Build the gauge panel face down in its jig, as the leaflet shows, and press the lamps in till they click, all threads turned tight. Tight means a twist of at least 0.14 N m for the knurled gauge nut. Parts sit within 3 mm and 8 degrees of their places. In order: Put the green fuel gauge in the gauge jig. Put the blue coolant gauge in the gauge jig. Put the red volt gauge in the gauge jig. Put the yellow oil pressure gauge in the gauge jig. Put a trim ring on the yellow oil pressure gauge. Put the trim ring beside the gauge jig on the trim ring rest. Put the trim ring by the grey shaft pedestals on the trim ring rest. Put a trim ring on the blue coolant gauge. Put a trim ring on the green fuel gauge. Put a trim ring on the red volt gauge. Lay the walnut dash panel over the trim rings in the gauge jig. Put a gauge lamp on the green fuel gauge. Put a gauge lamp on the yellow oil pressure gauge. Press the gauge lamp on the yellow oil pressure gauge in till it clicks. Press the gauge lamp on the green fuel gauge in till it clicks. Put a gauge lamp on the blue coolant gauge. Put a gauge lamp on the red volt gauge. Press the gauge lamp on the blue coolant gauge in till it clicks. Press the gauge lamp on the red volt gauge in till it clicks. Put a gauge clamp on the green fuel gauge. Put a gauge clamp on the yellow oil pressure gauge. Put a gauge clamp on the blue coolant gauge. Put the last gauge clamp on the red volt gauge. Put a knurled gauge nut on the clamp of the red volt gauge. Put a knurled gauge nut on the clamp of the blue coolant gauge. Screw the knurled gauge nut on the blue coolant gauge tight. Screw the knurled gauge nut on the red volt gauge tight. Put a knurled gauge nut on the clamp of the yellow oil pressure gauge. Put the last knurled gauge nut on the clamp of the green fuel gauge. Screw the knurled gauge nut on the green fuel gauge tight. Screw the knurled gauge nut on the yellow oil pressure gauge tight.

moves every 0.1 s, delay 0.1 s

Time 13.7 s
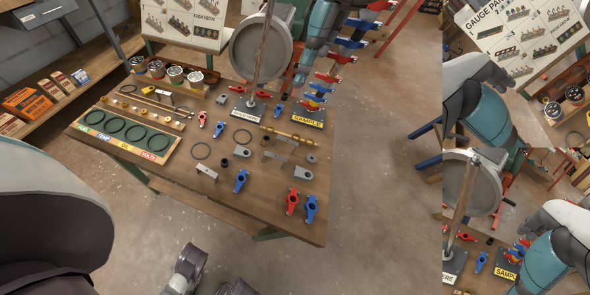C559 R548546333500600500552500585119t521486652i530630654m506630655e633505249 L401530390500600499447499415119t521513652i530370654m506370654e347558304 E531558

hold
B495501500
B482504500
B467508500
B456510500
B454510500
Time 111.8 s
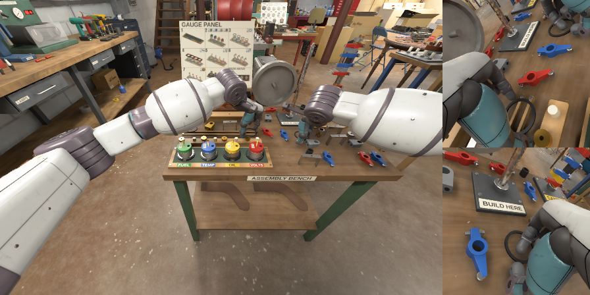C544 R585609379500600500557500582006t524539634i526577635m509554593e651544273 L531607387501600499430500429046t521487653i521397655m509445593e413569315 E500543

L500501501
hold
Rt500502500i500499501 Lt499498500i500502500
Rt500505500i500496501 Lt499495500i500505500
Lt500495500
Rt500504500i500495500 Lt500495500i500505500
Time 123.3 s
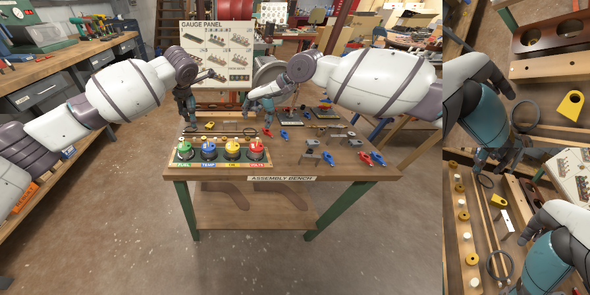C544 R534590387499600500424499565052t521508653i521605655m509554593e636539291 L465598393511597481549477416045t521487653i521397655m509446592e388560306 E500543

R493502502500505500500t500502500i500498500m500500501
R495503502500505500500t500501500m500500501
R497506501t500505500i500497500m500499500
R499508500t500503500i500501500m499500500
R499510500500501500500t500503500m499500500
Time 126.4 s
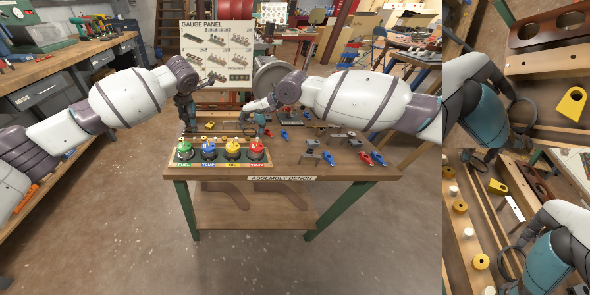C544 R531604388500600501433499574045t521513653i521603655m508554593e635543292 L465604393510598482549479416046t521487653i521397655m509446592e387562306 E500543

L505500492
L505500492
L505500492
L504500492
L504500492
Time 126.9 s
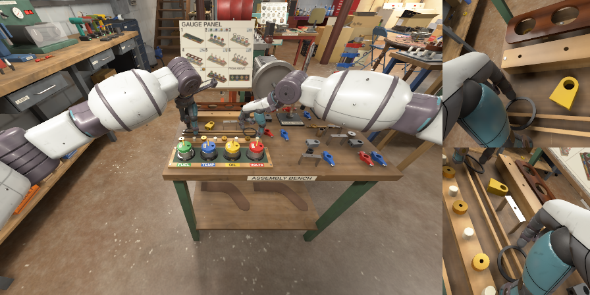C544 R531604388500600501433499574045t521513653i521603655m508554593e634543292 L467604388510598482549479416045t521487653i522397655m509446592e386563305 E500543

L504499494
L502494498
L499489501
L498485502
L499485501
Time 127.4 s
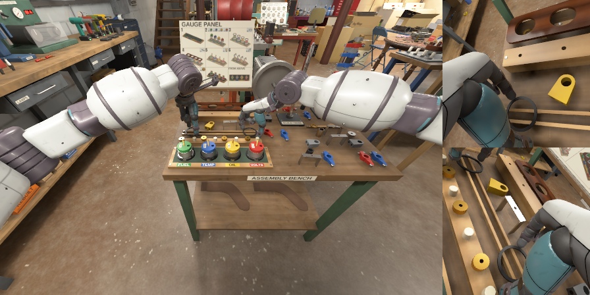C544 R531604388500600501433499574045t521513653i521603655m508554593e635543292 L468600387510598481549479416045t521487653i522397655m509446592e386562305 E500543

L501489501502497501500e502492503
L502495500505493503500
L503499499507490505500
L503501499507488506500
L503500499508487507500
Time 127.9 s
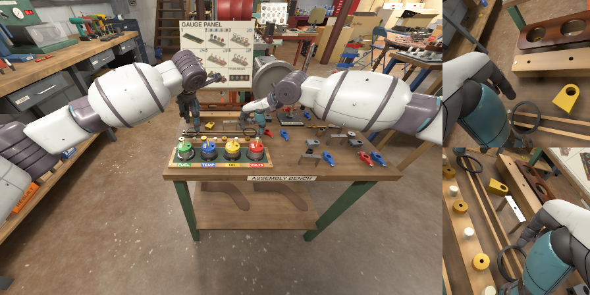C544 R531604388500600501433499574045t521513653i521603655m508554593e634543292 L469598388507599491561489422045t521487653i522397655m509446592e389560307 E500543

L503501499507488506500e509492507
L503505499505492504500e506488506
L501507500503496503500e502490503
L500507500e500496501
hold
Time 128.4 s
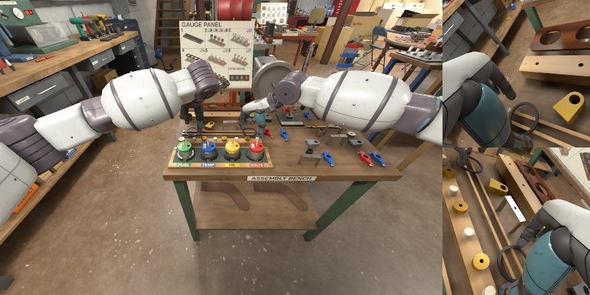C544 R531604388500600501433499574045t521513653i521603655m508554593e634543292 L469600388500600500571500429045t521487653i522397655m509446592e391557309 E500543

hold
hold
L497505501500503500500
L493510502499507500500
L493513502499507499500
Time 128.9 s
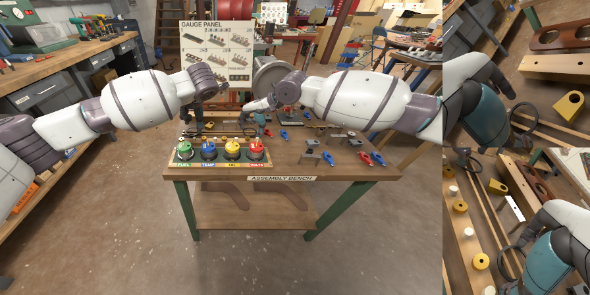C544 R531604388500600501433499574045t521513653i521603655m508554593e634543292 L468601388500600499569500427045t521487653i522397655m509446592e391557309 E500543

Rt501500501 L496512501500504499500
L499511500
Rt502500500 L500510500
L501506500
Rt502499500 L500503500
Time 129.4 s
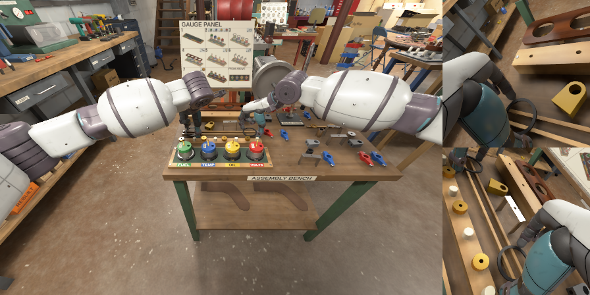C544 R531604388500600501433499574045t522513654i521603655m508554593e634543292 L467607388501600499565499424045t521487653i522397655m509446592e388560307 E500543

Rt502499500 Li499500500
hold
Rt501501500i500498500 Lt500498500i499502500
Rt499505500i500495500 Lt500494500i500505500
hold
Ri500495500 Lt500495500i500505500
Rt499505500i500495500 Lt500496500i500505500
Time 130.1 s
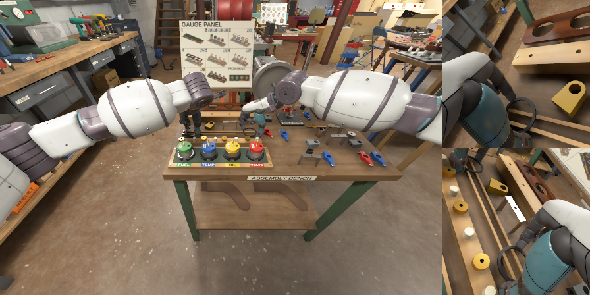C544 R531604388500600501433499574041t522515653i521598655m508554593e634543292 L467607388501600499565499424039t521482653i521401654m509446592e388560307 E500543

Lt500496500i500505500
Lt500498500i501503500
Rt500503500i500497500m500500499 Lt500495500i501506500m500500497
Rt501506499i501494499m500500497 Lt500493499i501508499m500501496
Rt501509499i501492499m500499496 Lm500500496
R500499501m500500496 L500499501t501491499i501509499m500500496
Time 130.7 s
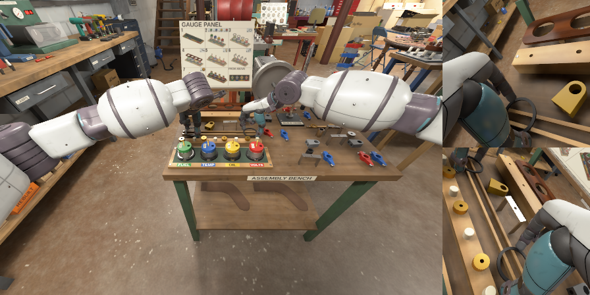C544 R531604388500600501433499574038t521516653i521594654m508554591e634543292 L467607388501600499565499424037t521481653i521403654m509446589e388560307 E500543

R500490500t500510499i501492499m500500496 L500488500m500500496
R500478500m500500496 L500475500m500500496e498486502
R500463497m500500496 L500459499500501500500e499478504
R500455492 L500450497500503500500m500500496e497475503
R500459480500499500500m500500496 L500454491500511500500e489479497
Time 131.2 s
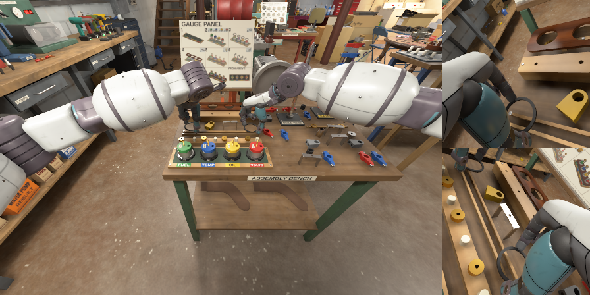C544 R531596388500600501433499574037t521517653i521594654m508554585e635540292 L467598388501600499564499424036t522481653i521403654m509446584e387555307 E500543

R500470465 L499466484500520500500m500500497e478484489
R500484454499498500500t501509500m500500496e520490479 L498482479500525500500m500499498e471491482
R500493450e521494477 L499493477500528500500e468497478
R500500449499498500500m500501498e520498477 L499500477499529500500e468501476
R500504451499498500500e518501478 L499502477499529500500e469502475
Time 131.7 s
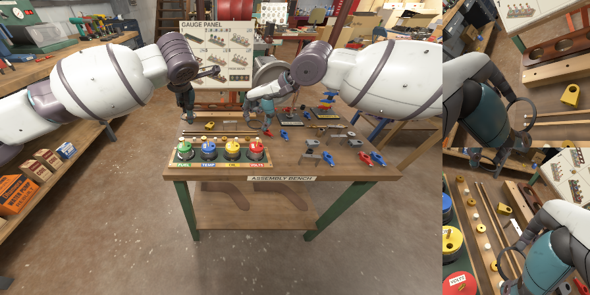C544 R531582367500600502431499572037t521517653i521594654m509554580e645534281 L467582379500600499529499404037t522481653i521403654m509445580e373548299 E500543

R499509462m500502499e514502483 L499501477500529499500e472500475
R499515473499499500500 L500501477500529499500
R500519487 L499501477499529499500
R500517496 L499502477499529499500m500499499
R500511500 L499502477499529499500
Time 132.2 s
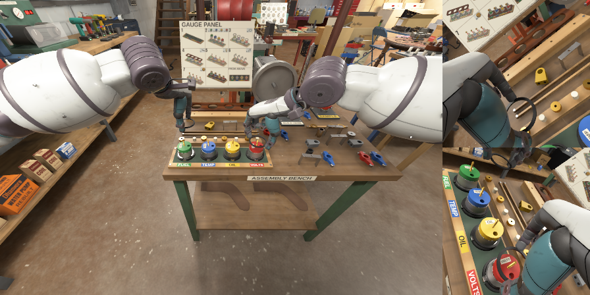C544 R531588352500600502430499571038t522517653i521594654m509556579e650536275 L467582367500600499478499402037t522481653i521403654m509445580e360548287 E500543

L499501477499529499500
L499502478499528499500e485497482
L500504480499525499500
L500512485499519499500
R500501500 L500522490499512499500
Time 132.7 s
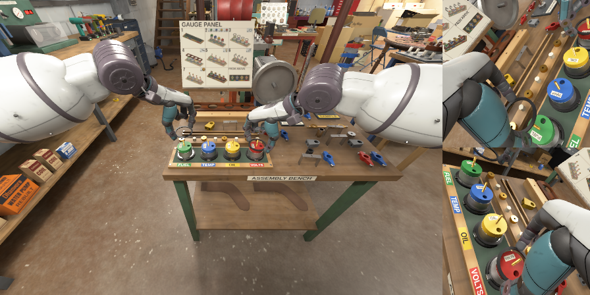C544 R531590352500600501430499571038t522517653i521594654m509556579e650537275 L466583356500600499435500424037t522481653i521403654m509444579e353549278 E500543

L500525496499506500500
L500521499
L500512500
hold
hold
